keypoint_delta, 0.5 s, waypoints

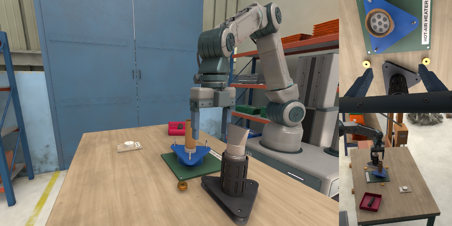R 112 138 411, 0 100 0, 93 0 37, 85. Camera 270, 0 20 98, 100 0 0

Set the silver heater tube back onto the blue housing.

R534512416500499499500499500
